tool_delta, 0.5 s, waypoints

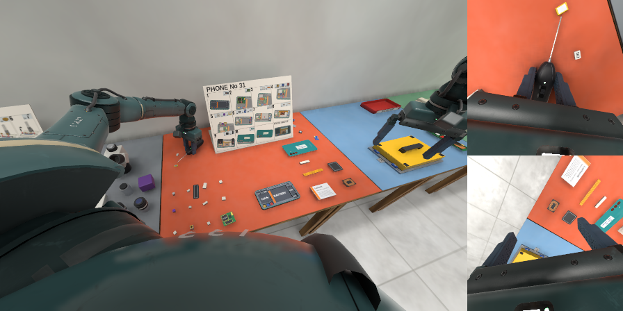R 484 314 326, 0 100 0, -88 0 47, 110. L -207 533 532, -9 98 -15, -86 0 50, 33. Base. Head 28 47. Camera 548, 0 73 68, 100 0 0

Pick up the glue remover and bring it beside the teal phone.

L513480475500499496467 B500500500
